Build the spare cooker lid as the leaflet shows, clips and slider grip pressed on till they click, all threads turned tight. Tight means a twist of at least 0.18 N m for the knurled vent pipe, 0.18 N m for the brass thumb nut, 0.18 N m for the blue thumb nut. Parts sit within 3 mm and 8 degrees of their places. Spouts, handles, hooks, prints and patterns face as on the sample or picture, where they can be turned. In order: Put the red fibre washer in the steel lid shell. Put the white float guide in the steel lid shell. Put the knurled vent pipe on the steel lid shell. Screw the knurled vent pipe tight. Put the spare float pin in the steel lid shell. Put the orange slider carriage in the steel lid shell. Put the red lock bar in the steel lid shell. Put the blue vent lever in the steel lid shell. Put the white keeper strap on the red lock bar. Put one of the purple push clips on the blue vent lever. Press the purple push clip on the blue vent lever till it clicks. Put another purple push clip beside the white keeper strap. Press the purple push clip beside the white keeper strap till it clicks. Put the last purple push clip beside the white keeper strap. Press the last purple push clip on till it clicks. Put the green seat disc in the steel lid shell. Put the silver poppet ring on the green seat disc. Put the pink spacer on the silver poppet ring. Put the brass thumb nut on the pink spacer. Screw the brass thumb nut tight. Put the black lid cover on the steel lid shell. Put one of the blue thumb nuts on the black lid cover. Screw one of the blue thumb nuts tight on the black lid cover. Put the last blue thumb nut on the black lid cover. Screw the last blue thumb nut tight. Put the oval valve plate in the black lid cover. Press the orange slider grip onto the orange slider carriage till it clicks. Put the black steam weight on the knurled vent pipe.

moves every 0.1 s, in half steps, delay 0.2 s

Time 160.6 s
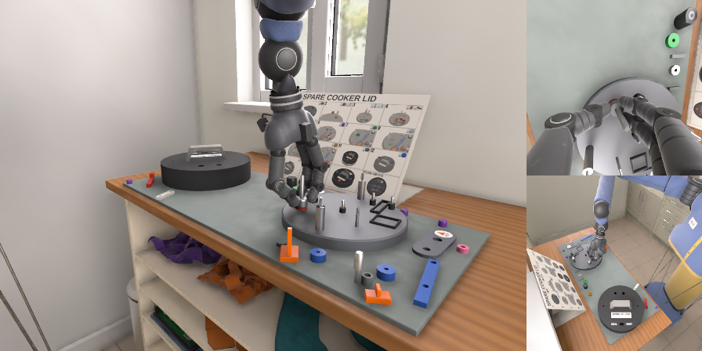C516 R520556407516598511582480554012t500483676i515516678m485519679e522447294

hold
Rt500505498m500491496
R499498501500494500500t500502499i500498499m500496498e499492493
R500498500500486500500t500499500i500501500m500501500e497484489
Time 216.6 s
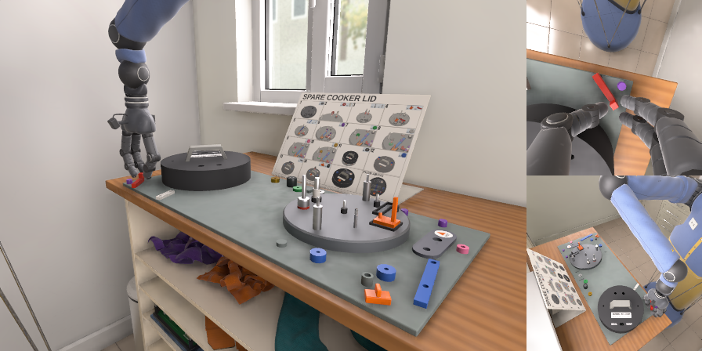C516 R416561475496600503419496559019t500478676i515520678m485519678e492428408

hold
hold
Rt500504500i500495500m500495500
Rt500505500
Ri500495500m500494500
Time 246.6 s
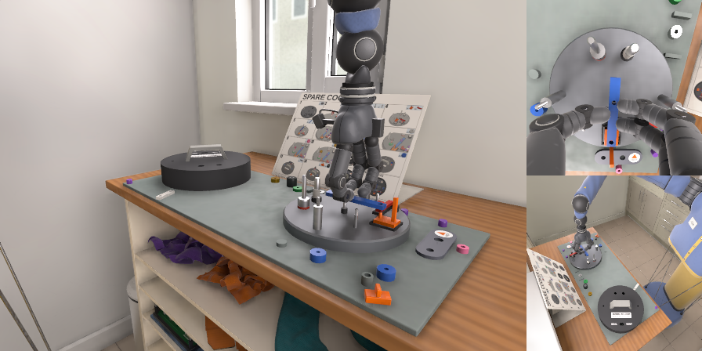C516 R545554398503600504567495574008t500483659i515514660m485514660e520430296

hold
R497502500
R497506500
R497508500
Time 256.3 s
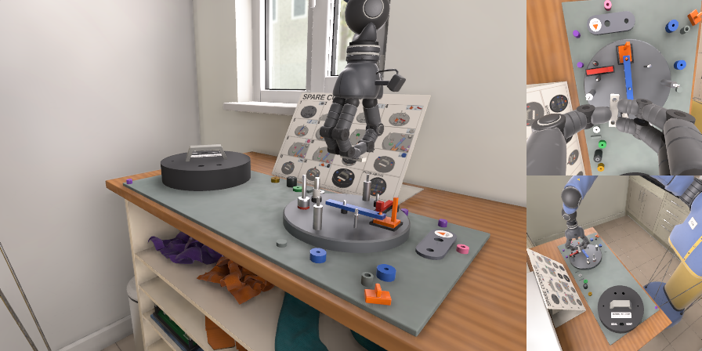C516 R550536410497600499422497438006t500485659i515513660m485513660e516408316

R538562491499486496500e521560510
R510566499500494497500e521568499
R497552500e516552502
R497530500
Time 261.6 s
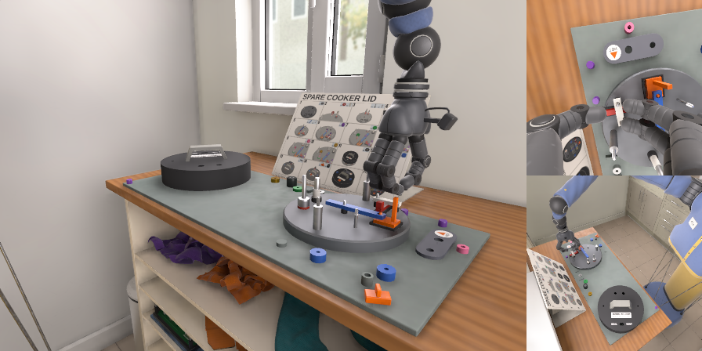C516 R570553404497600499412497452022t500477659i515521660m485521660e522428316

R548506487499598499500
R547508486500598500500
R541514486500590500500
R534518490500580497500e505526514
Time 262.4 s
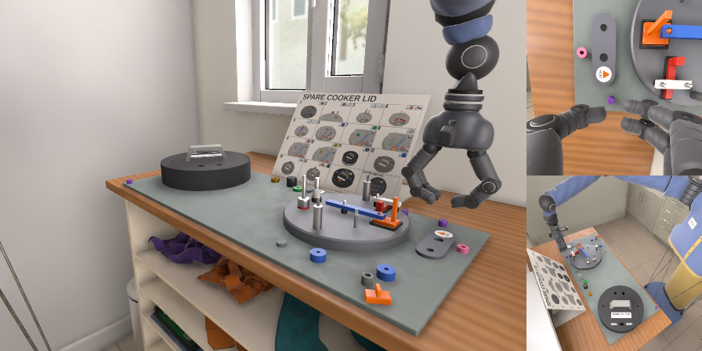C516 R590558398498600502431497572022t500477659i515521660m485521660e524440316

R497498500
hold
hold
R499512501
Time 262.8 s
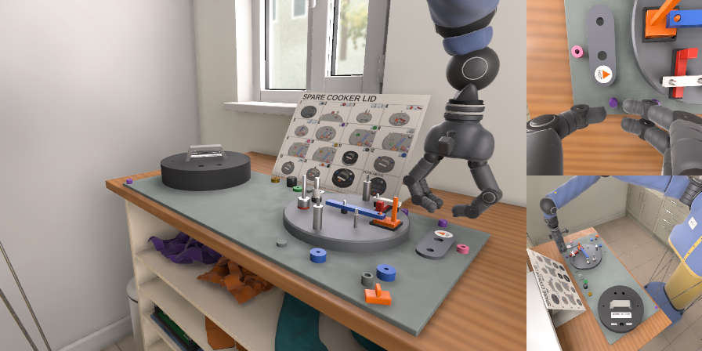C516 R590562398498600502433497574022t500477659i515521660m485521660e524441316

R499526501
R497528500
R499516501500500500500
R496506501
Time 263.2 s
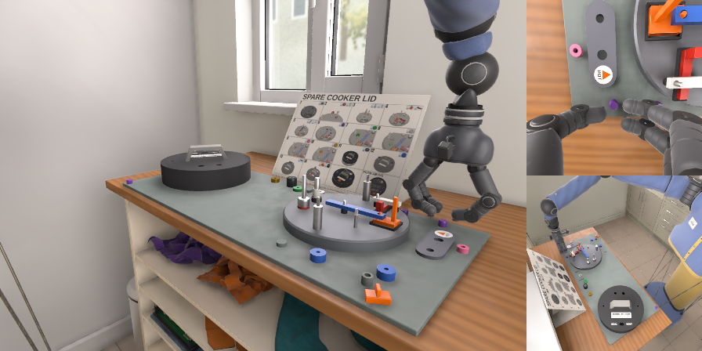C516 R590565398498600502433497574022t500477659i515521660m485521660e524443317

R496500501
hold
hold
Rt500507500i500495500m500495500
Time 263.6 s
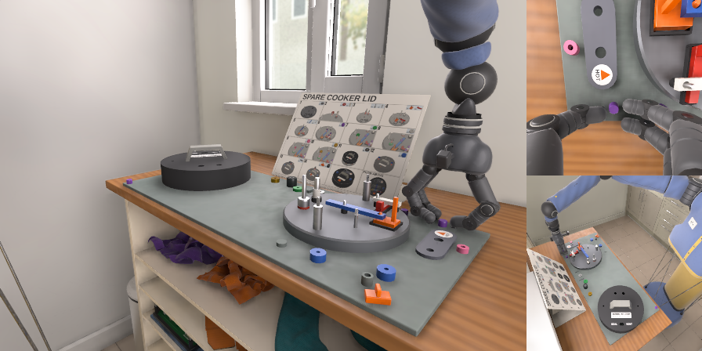C516 R590568398498600502433497574022t500477659i515521660m485521660e525445317

hold
Ri500495500m500495500
Rt500504500i500495500m500495500
Ri500495500m500495500
Rt500503500i500495500m500495500
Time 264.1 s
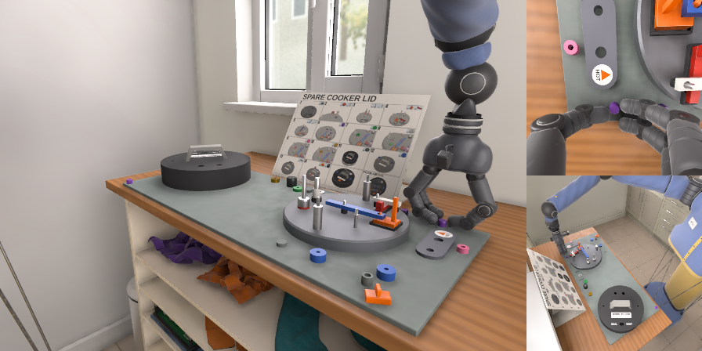C516 R590568398498600502433497574012t500483659i515517660m485517660e525445317

Rt500498500i500500499m500495500
Ri500501499m500495500
Rt500500499i500499499m500498500
Rt500503498i500497499m500500499
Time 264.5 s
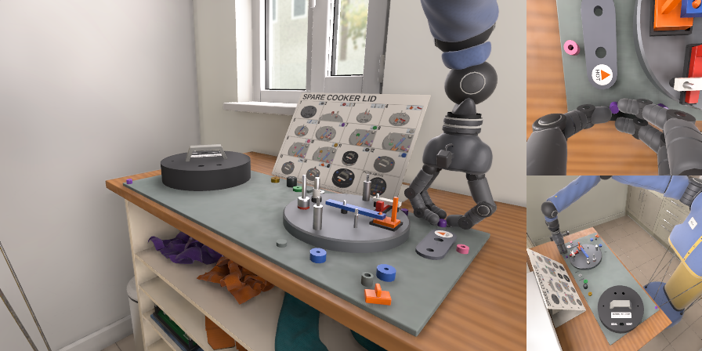C516 R590568398498600502433497574006t500484660i515514661m485512660e525445317

Rt500505497i500495498m500499498
Rt500505498
hold
Rt500503499
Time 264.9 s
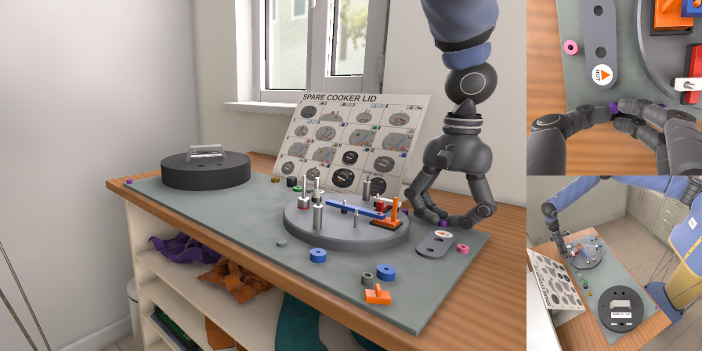C516 R590568398498600502433497574005t500484658i515514660m485509659e525445317

hold
Ri500495498
hold
R497490500
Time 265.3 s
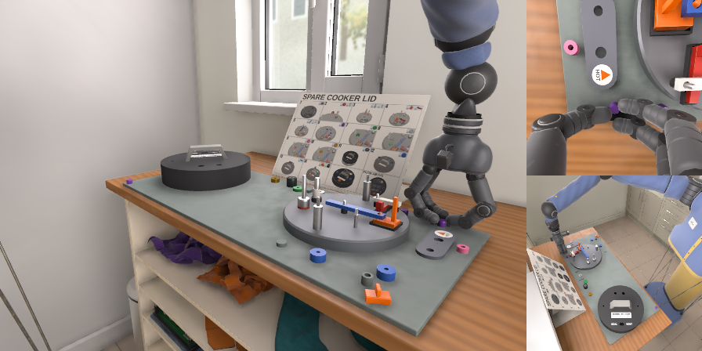C516 R590568398498600502433497574004t500485658i515515660m485508658e525445317

R497478500
R493462501
R483444502
R462436503
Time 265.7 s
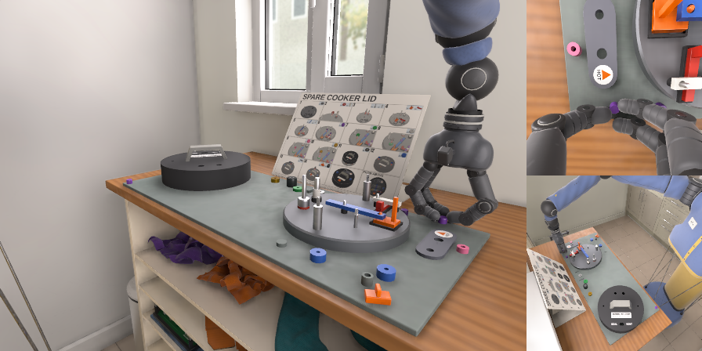C516 R590565398498600502433497574004t500485659i515514660m485508658e525444317

R431442505
R404460509e494478464
R389478511e494484464
R385492510e495496466
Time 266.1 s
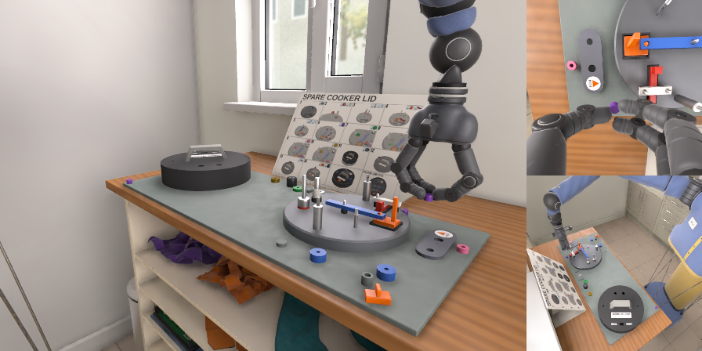C516 R580553399499600502433498574004t500485659i515514660m485508658e523438310

R388496510e495486480
R398500509e493472490
R412500509e496482496
R432504507e499498496
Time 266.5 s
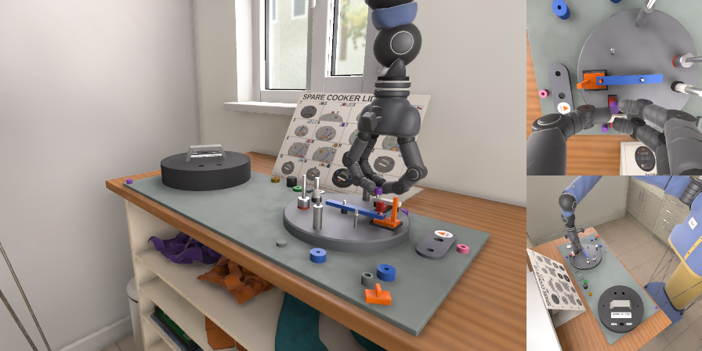C516 R556552401499600502433498574004t500485659i515514660m485508658e522433302

R455508504e501510499
R474510502
R489508503
R496506501
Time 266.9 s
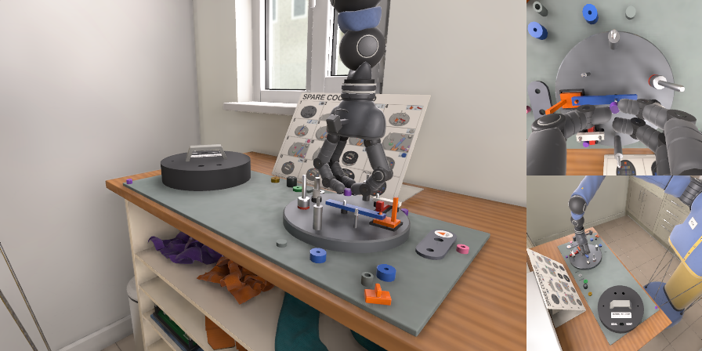C516 R544553402499600502433498574004t500485659i515514660m485508658e521430301

hold
R496500501
hold
hold
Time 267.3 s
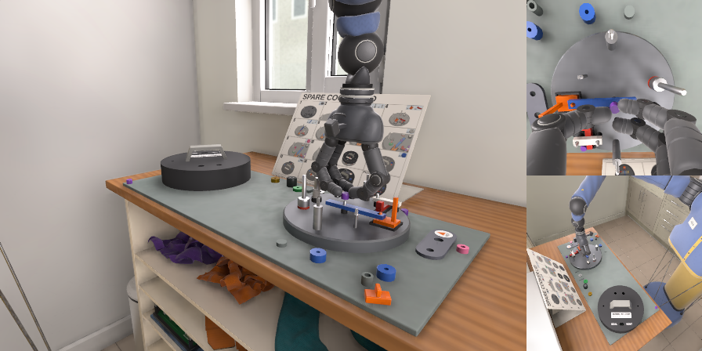C516 R543555402498600502433497574004t500485659i515514660m485508658e521432301

hold
R497498500
R499500499
R499502499
R499502501
R499502501
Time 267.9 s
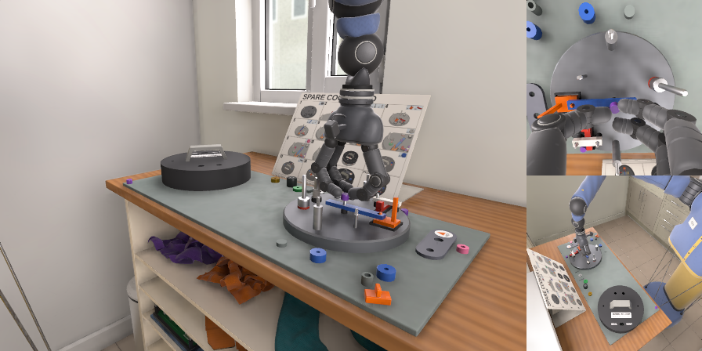C516 R543555402498600502433497574004t500485659i515514660m485508658e521432301

R499500501
R499502501
R497504500
R497506500
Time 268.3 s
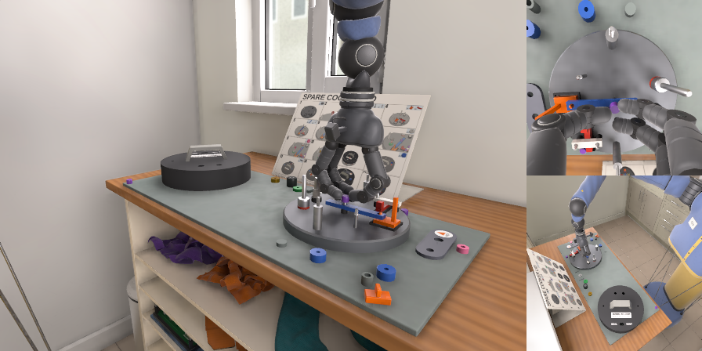C516 R544556402498600502433497574004t500485659i515514660m485508658e521433301

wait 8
Rt500504498i500493496m500499499
R497500500t500509495i500489494m500495497
R497502500t500515491i500484491m500490495
R499504499t500516490i500483490m500491495
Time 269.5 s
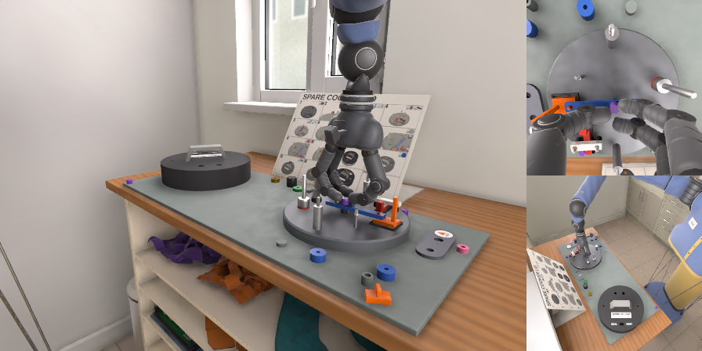C516 R544558402498600502433497574004t500485659i515514660m485508658e521433302

R499508499t500517490i500482490m500493496
R499512499i500480489m500496498
R499516499t500516491
R499520499
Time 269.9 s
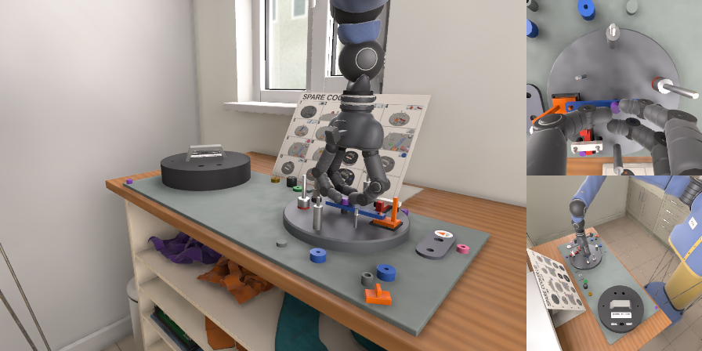C516 R544558402498600502433497574000t500486658i515516660m485500654e521434301

R497522497t500516490i500481492
R497518500
R497518500
hold
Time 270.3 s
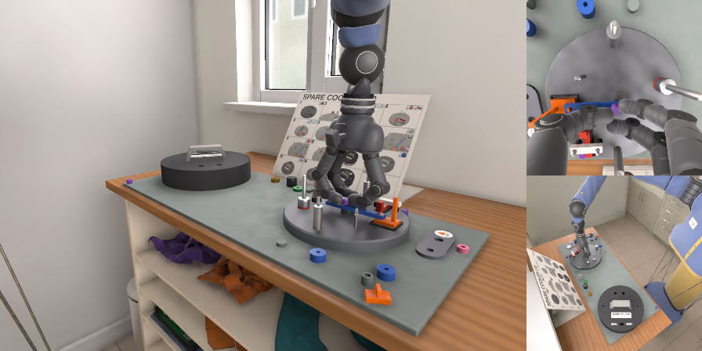C516 R544559401498600502433497574000t500489656i515515658m485500654e522435301

hold
R496522498
R496524498
R497528500
R497530500
R496530498
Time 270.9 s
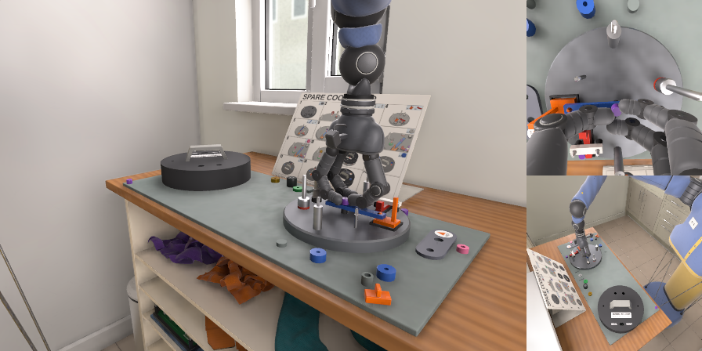C516 R544559401498600502433497574000t500489655i515515658m485500654e522435302

hold
hold
R496522498t500507497i500490498m500498500
R496516498t500500501i500499500m500499500
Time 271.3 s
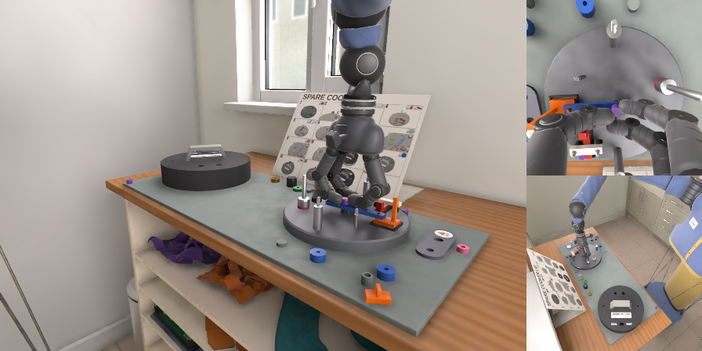C516 R544560402498600502433497574000t500489655i515515657m485500654e522435302

R496508498t500498500i500501500m500502500
R496502498t500497500i500502500m500503500
R496498498t500497500m500504500
R496494498i500501501m500503501
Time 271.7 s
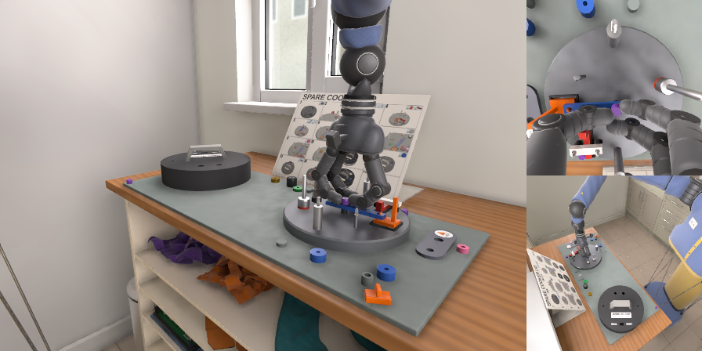C516 R544560402498600502433497574000t500488655i515517657m485500654e522435302

R496482501i500501501
R496472501500502500500i500501501
R496468501500518500500e497488497
R496472504500538500500t500499502i500500501m500510503e499494499
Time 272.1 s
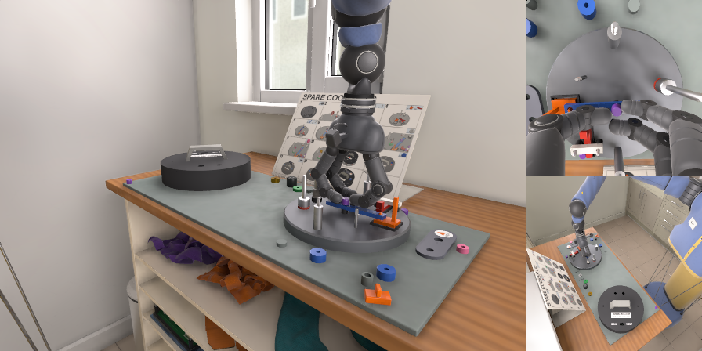C516 R544558401498600502433497574004t500485655i515518657m485503654e522434301

R493480510500546500500t500497503i500498502m500512505
R490492515500546500500t500497503m500511505
R488500517500546500500m500507503
R488502517500546500500i500500501m500504502
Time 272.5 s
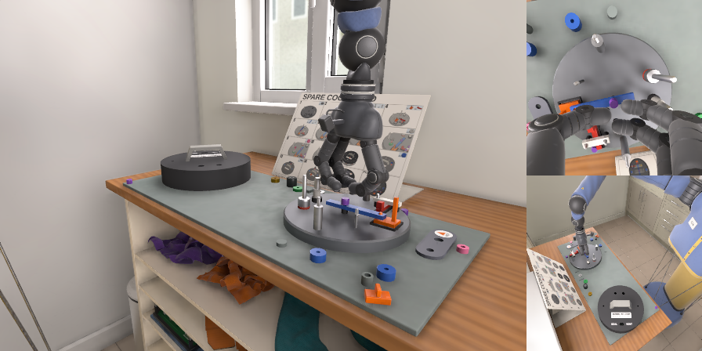C516 R543553402498600502452497587008t500484656i515519658m485510656e521433300

R490506510500546500500t500499501e503504511
R494508506500542500500e498482513
R497508503500526500500e498486510
R497508500
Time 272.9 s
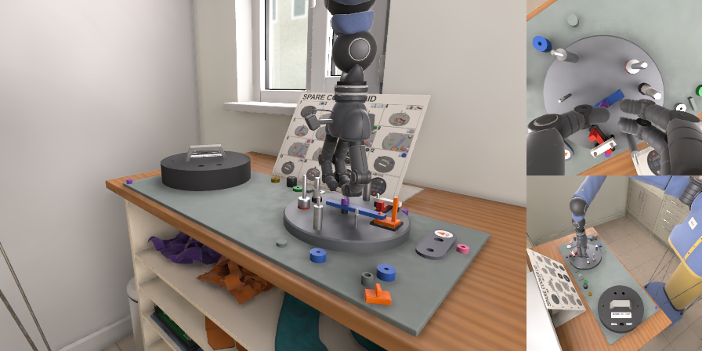C516 R542554405499600502485497599013t500482658i515517660m485517660e522435302

R497508500
R497512500
R499514501
R497516503t500498503
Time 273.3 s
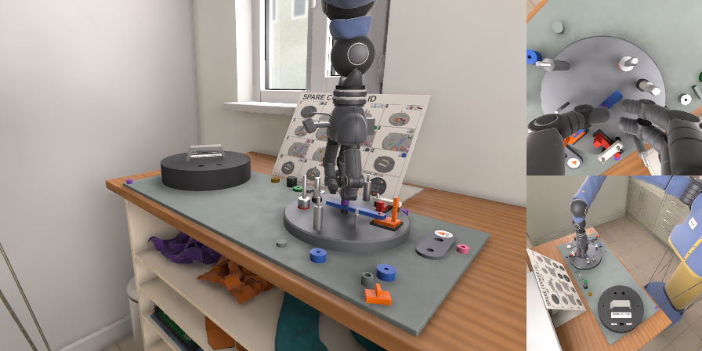C516 R542556405499600502496498600013t500482657i515518660m485517660e521432303

R497516503t500497504
R497518503t500497506
Rt500496507
hold
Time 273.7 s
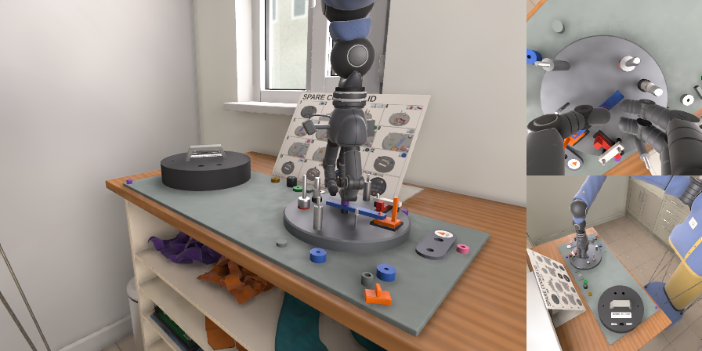C516 R542556405500600502496498600012t500483655i515518660m485517660e522433304

Rt500495508
R497518503t500495509
Rt500494509
R497520503t500494509
R497524503t500493509
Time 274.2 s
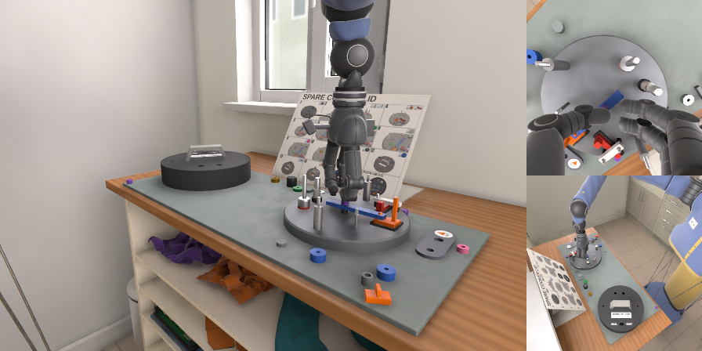C516 R542556405500600501497499600012t500483655i515518660m485517660e522433304

R497526503t500493510
Rt500493510
R499526501t500492510
Rt500492510
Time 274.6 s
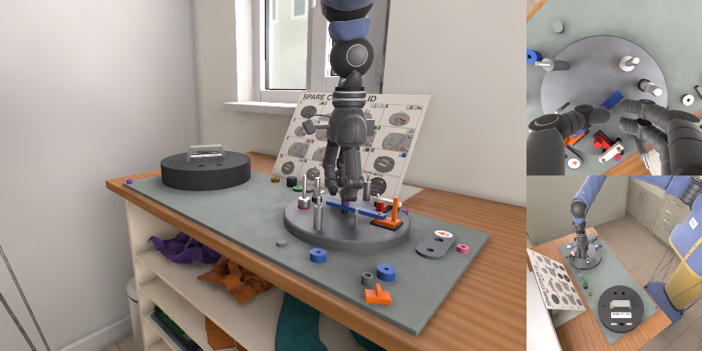C516 R542556405500600501497499600012t500483656i515518660m485517660e522433305

hold
Rt500491510
R499520501t500491511
R499514501t500490511
R497508500
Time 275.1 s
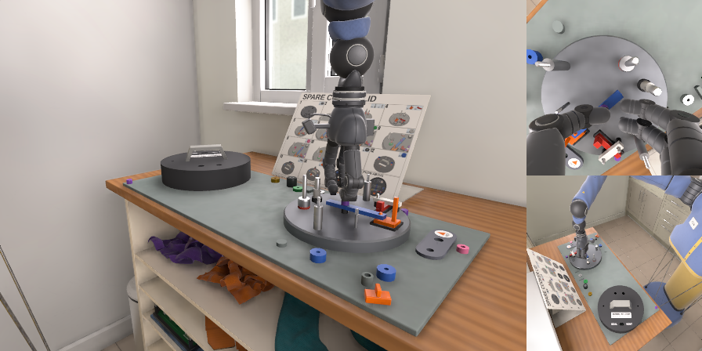C516 R542556405500600501497499600012t500482657i515518660m485517660e522433305

R497506500
R497504497t500491507
R497502497t500492506
R499488499t500492505
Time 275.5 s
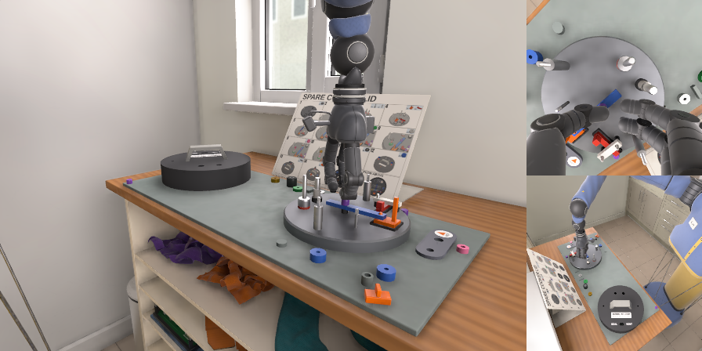C516 R542555406499600501496499600015t500480662i515518660m485517660e522432305

R504472499t500493503e496484490
R527460502501494499500t500496500
R553454510501490499500t500505494
R583468518500486500500t500507493
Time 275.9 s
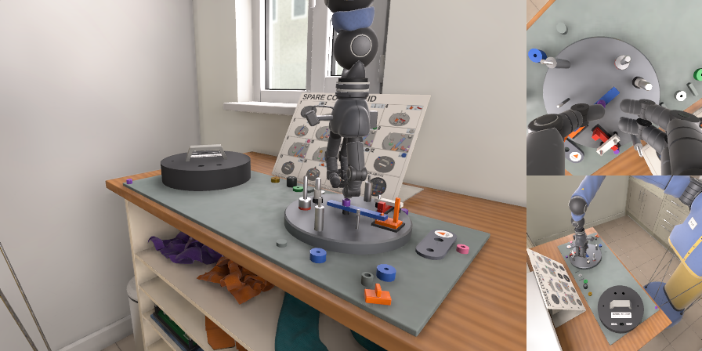C516 R544551405499600502496498600021t500474666i515518660m485517660e521431303

R604490520500482500500e506500552
R611512521499480499500e507510562
R606526518500482497500t500502499e509524568
R573544513500488497500e510536554
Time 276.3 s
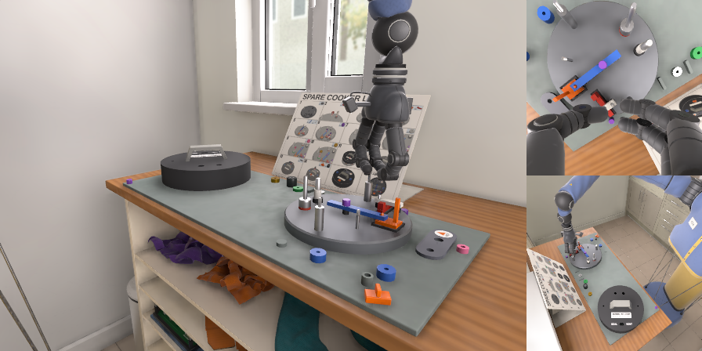C516 R563547409498600503484497599015t500480659i515518660m485517660e521428310

R542558507500492497500e509540538
R517556503
R503542500500498497500
R497522500
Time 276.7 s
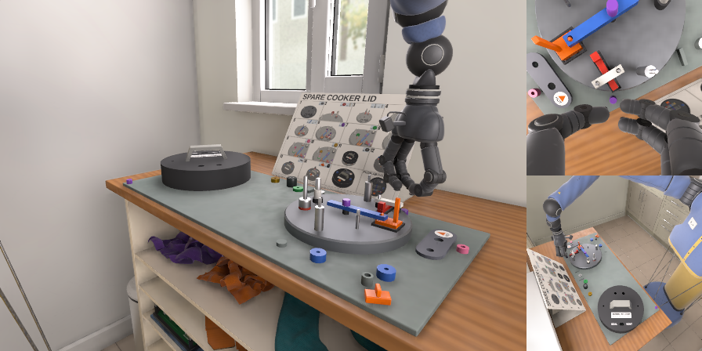C516 R578557411498600502476497597014t500481659i515518660m485517660e523433321

hold
hold
hold
R497514500t500496500i500504500m500504500
